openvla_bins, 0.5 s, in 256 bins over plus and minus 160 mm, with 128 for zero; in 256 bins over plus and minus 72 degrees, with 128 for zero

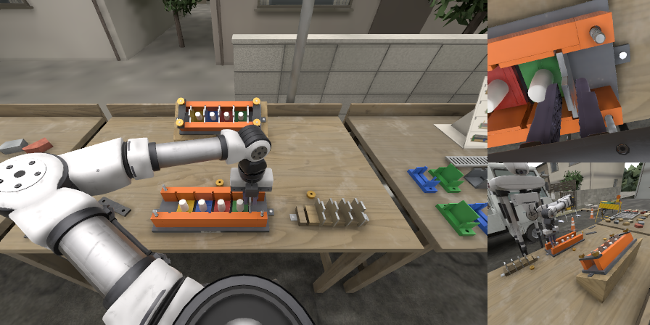R 20 114 585, 0 70 71, 100 0 0, 16. Base. Head 0 45. Camera 572, 0 -71 -71

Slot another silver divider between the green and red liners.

130 119 119 128 128 128 38 128 128 128 128 128
